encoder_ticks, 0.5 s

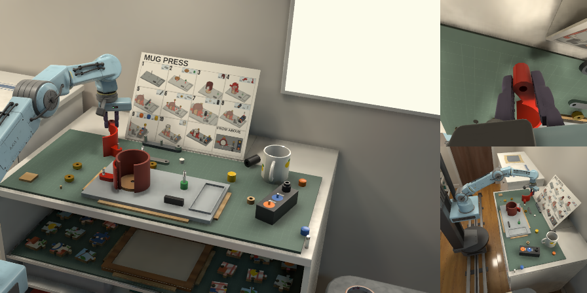R joints 3 58 -9 42 -22 96 -64, 747 -72 929, 0 0 -100, 44 -90 1, 22. Torso joints 443. Base. Camera -824 -861 1762, 86 22 -46, 27 -96 5
2083,2708,1950,2525,1799,3141,1319,22,443,0,0,2048

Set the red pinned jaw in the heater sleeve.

2084,2706,1945,2488,1780,3194,1296,0,443,0,0,2048
